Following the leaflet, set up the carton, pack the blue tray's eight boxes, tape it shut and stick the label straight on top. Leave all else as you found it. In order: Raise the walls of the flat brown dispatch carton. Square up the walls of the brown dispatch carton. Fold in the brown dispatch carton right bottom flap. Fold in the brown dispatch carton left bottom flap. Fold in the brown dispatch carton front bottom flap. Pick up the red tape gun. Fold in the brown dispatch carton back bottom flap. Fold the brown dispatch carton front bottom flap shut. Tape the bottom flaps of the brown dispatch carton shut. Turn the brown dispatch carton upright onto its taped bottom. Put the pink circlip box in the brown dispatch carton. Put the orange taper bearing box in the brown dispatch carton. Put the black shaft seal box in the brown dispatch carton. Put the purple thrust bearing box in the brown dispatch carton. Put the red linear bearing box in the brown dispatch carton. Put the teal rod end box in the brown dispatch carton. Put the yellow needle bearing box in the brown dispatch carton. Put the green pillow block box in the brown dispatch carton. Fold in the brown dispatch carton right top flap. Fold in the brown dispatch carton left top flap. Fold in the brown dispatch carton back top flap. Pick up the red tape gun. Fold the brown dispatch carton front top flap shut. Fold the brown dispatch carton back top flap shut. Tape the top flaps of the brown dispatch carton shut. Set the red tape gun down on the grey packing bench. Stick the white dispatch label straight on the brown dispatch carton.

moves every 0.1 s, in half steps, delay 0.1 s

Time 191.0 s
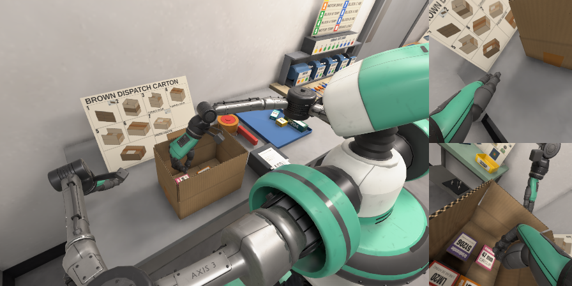C541 R484645379506600503418507444000t516543623i525549625m508549624r490543556l478542551e581594416 L429654343505597476521476405030t555396574i527356597m505347602r483355597l461377585e479588264

R505362506t501516493i496493497m498493496e504418492
R530388535499506498500t500505497i499501499m499501499r500499502l500499501e527430515
R558418567500510500500t499482502i501519502m500520502r500499504l500499503
R580458595500514500500t500468501i503534501m501530502r500496507l501497506
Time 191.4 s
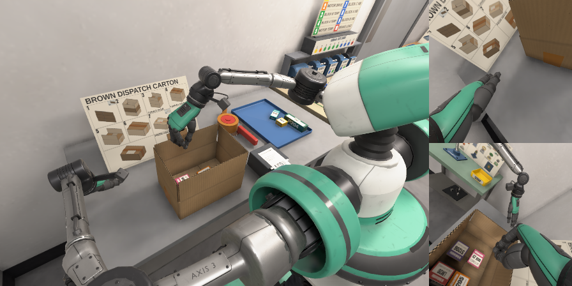C541 R486617382506600503417507445000t516543623i524550625m507550624r490543556l478542551e583578416 L429654342505597476521476405030t555396574i527356597m505347602r483355597l461377585e479588264

R590486608499516498500t499467501i501530500m499529500r500498507l501498507
R594500609499516498500i498518498m499519499r500499505e603504559
R593504608500516497500r500501503e604504548
R593502608500516497500r500500502l500500501e601508538
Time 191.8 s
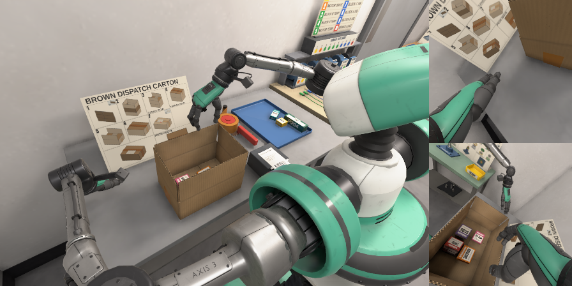C541 R504611403506600502411506454057t515511624i525583626m507582625r490540564l479539558e603577429 L429654343505597476521476405030t555396574i527356597m505347602r483355597l461377585e479588264

R594504607499518498500e598516530
R594510607499520498500e599516522
R593518608500522497500e592516514
R591526606500526497500e592516507
